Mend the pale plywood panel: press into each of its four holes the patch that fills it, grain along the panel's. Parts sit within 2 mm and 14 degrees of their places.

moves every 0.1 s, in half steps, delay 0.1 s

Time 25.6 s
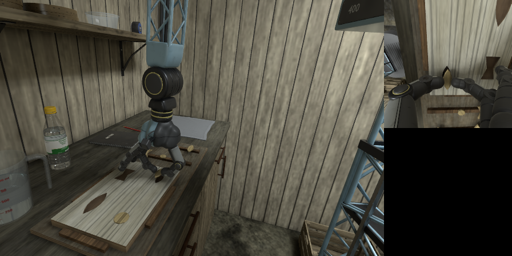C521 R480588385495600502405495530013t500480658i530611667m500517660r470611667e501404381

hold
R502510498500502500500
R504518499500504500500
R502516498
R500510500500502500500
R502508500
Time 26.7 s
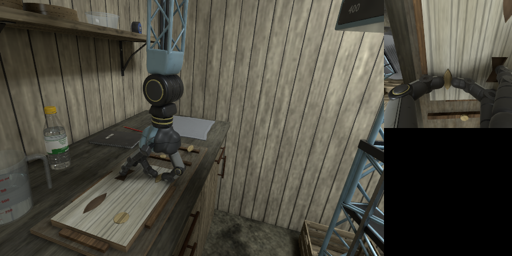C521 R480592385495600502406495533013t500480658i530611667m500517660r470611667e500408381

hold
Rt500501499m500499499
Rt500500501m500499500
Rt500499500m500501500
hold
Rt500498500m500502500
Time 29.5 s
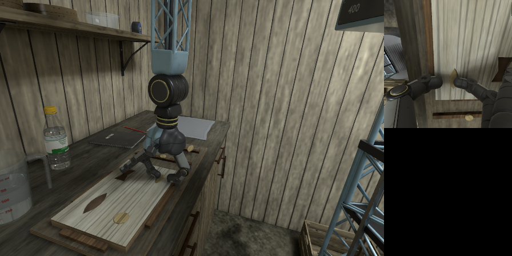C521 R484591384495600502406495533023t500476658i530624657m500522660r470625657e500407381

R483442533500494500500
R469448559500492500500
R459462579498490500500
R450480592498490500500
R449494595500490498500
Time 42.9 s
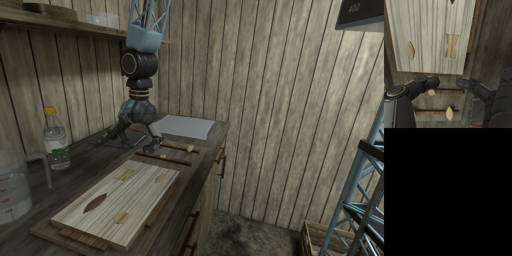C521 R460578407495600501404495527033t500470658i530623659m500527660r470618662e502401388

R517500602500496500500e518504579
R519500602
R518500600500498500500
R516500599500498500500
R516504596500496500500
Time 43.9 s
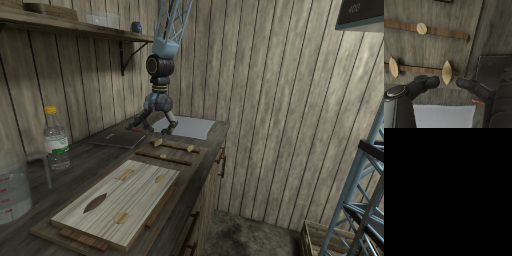C521 R467582453495600501402495521033t500471658i530623659m500527660r470619662e512408424

R503520507
R500512502502498500500
R500506500
hold
hold
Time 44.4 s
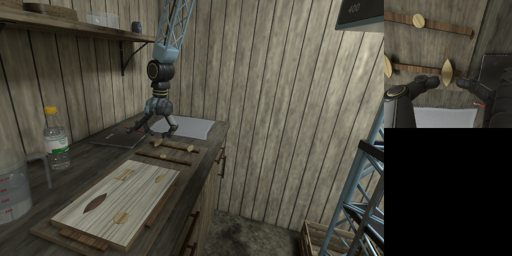C521 R468586455495600501402495520033t500471658i530623659m500527660r470619662e512413426

hold
hold
R500510500
R500522500
R500526500
R500524500500500502500
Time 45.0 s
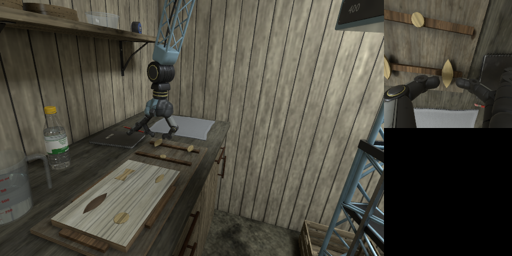C521 R468589455495600501402495520033t500471658i530623659m500527660r470619662e512415426

R502520500
R502514500
R498508500
R498508500
hold
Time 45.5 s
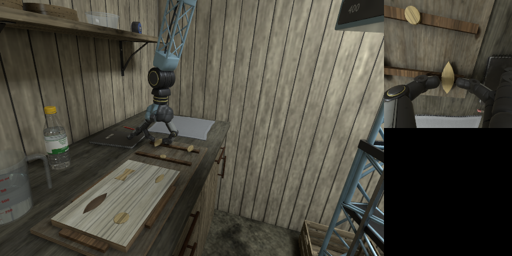C521 R468593455495600501402495520033t500471658i530623659m500527660r470619662e512419427

hold
hold
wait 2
Rt500503500i500502498m500496500
Rt500504500m500495500
Rm500495500
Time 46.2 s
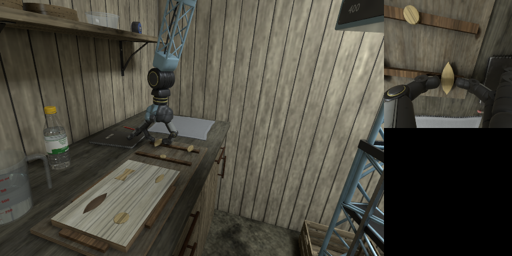C521 R468594455495600501402495520030t500472658i530623659m500525660r470619662e512420427

R500502500t500503500m500495500
Rt500503501m500495500
Rm500495500
Rt500499500i500502498m500498499
Rt500500499i500499500m500497498r500503497
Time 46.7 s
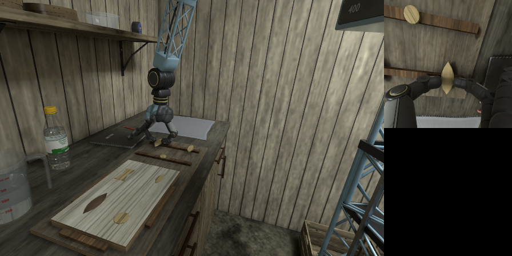C521 R468594455495600501402495520022t500475658i530622659m500520661r470619662e512419427

Rt500502499i500498502m500495498r500501499
Ri500498502r500500499
R502498500i500499500r500501499
R500490500
R500476498i500498501m500496498r500503498
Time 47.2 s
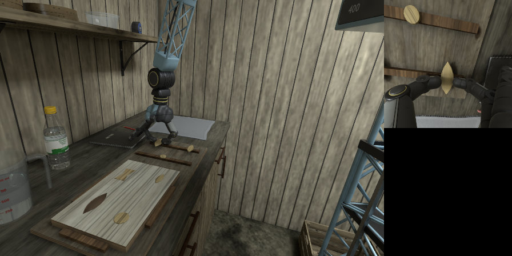C521 R468594455495600501402495520022t500474658i530617664m500519661r470614666e512419427

R501460496i500494504
R497448483
R491442463500502500500
R485454435500504500500
R478476410498504498500
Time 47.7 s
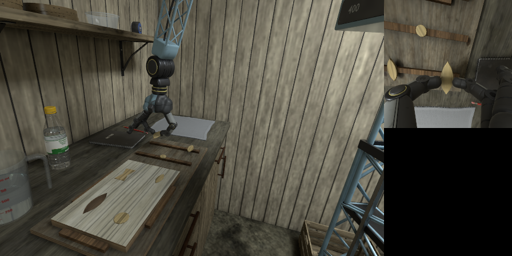C521 R467581449494600501402494521022t500474658i530611667m500519661r470616664e512408424

R475492395
R474498392500502500500
R478500393500504500500
R478500393
R476500393500502500500
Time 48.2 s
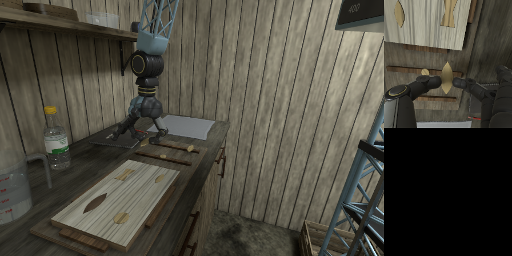C521 R460579421494600501403494524022t500474658i530611667m500519661r470616664e505404404

R476500393500502500500
R476500393500504500500
R476500391
R476500391500502500500
R476500393500502500500
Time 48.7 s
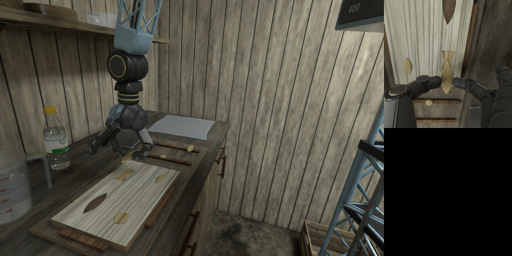C521 R454579391495600501404494526022t500474658i530611667m500519661r470616664e501403380

R475500395500504500500e498510402
R475500395e502510402
R478502401500502500500e504514415
R479506418500504500500e504516431
R482512439e503522447
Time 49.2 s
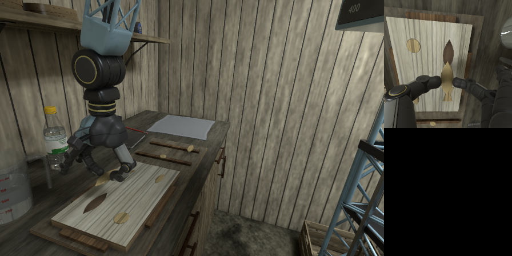C521 R447580363495600501405495529022t500474658i530611667m500519661r470616664e501406354

R486520460500502502500
R489522475
R490520488
R497518497
R500516500
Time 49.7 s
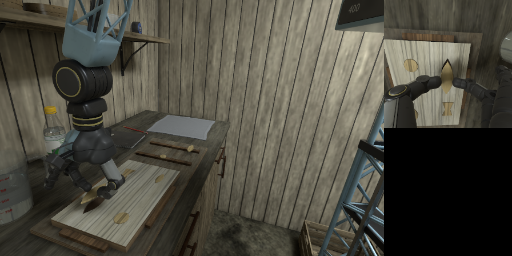C521 R444585355495600502405494531022t500474658i530611667m500519661r470616664e501413345

R498510500
R500508500500502500500
R502506500
R502504500
hold
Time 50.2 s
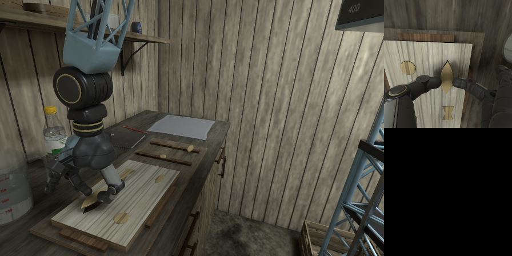C521 R444588355495600502405494532022t500474658i530611667m500519661r470616664e500416345

hold
R502510502500498500500
R501518504
R501518504
R498512502
R500508500
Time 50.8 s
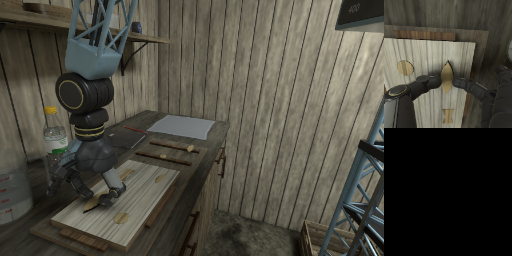C521 R444591355495600501405494531022t500474658i530611667m500519661r470616664e500418346

R500506500
hold
R500504502
hold
R502504500
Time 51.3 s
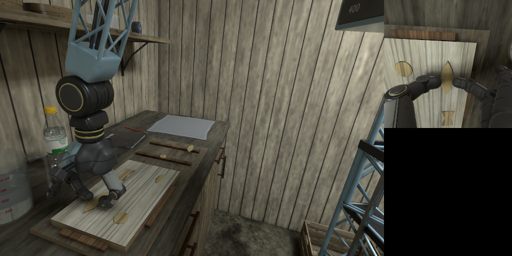C521 R444592355495600501405494531022t500474658i530611667m500520661r470616664e500420346

hold
hold
Rm500497499
Rt500501500m500499500
Rt500499500m500501500r500501500
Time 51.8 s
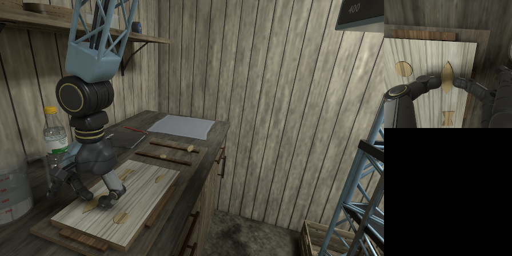C521 R444592355495600501405495531022t500475658i530611667m500520661r470616664e500420346

Rr500501500
Rt500498500
Rt500497501m500502500
Rt500496501m500503500
Rt500496501r500501499
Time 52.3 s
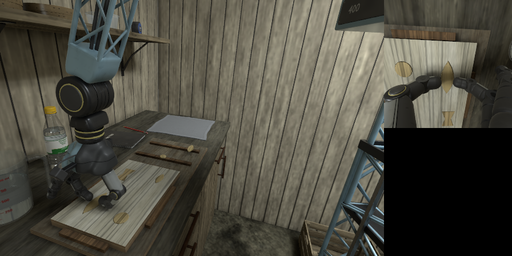C521 R444592355495600501405494531023t500474657i530611667m500521661r470615665e500420346

Rt500495501
hold
R502500500t500496502
R504494499
R509488496
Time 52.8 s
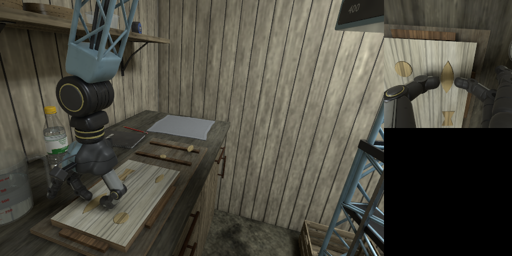C521 R444592355495600501405494531030t500470657i530611667m500523661r470613667e500420346

R518488494t500500501i500503498m500501500r500505496
R522492490t500503500i500508494r500506495
R518500494t500504499i500510492m500501499r500509492
R509508496t500504499i500509493r500509492
R504516499i500506495r500509492
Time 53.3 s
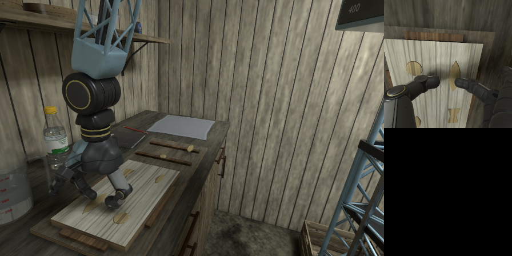C521 R448590354494600502405494531029t500471658i530619661m500524660r470615665e500416345

R502516500i500504497
Rr500507494
R500506500t500500501
Rr500503497
Rt500500502r500505496
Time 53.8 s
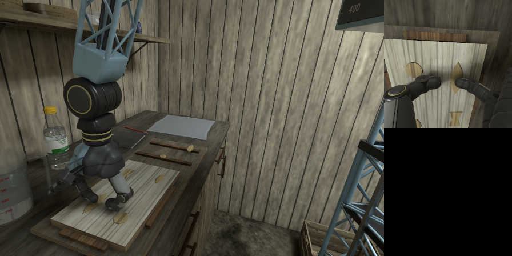C521 R449592353495600501405495531027t500474657i530624657m500525660r470621661e500418345

Rt500497502m500503500
R500494502t500492503m500507501
R500482502t500487503m500511501
R500460502t500485506m500511505
R502438502t500488509m500510509
R505418505t500492510m500508511
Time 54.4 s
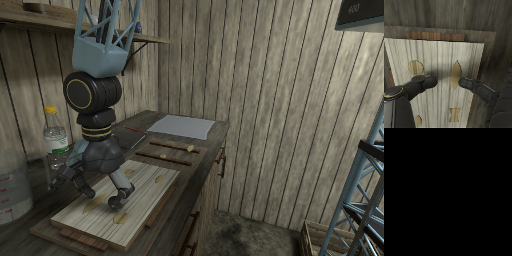C521 R449588354494600501405494531048t500463660i530624657m500535662r470623659e501414345

R510408510
R513404517t500497505
R516410520t500499501
R514424519
R513440517t500502498
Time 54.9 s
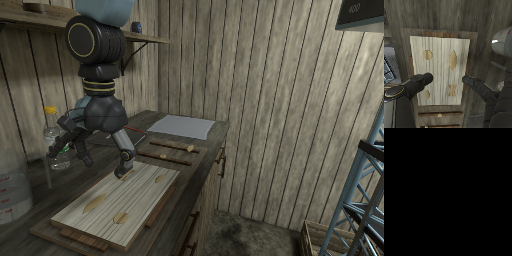C521 R452564357494600501405494531066t500453672i530624657m500543673r470623658e506391347

R511454515t500501499
R510464510
R507474508
R503482505
R502490502
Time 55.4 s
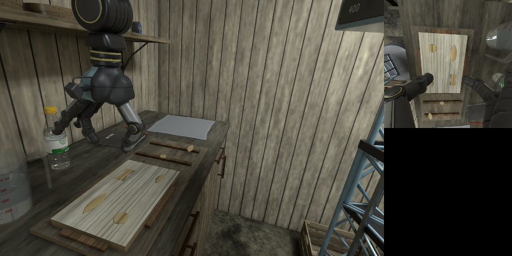C521 R455552360494600501405494531065t500454671i530624657m500543673r470623658e511380349

hold
hold
hold
hold
hold
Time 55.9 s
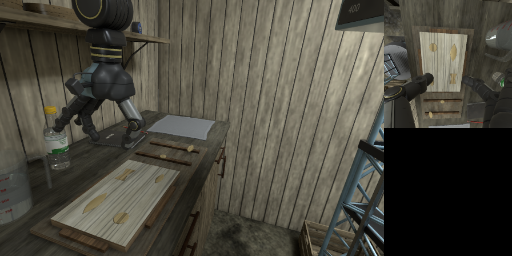C521 R455550361494600501405494531065t500455671i530624657m500543673r470623658e511379349

hold
hold
hold
hold
hold
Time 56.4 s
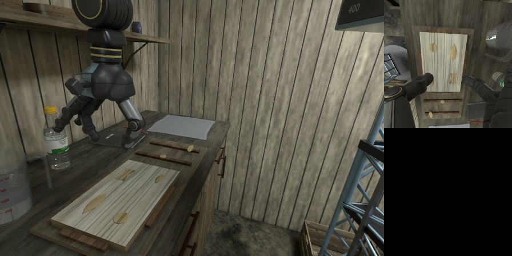C521 R455550361494600501405494531065t500455671i530624657m500543673r470623658e511379349

done
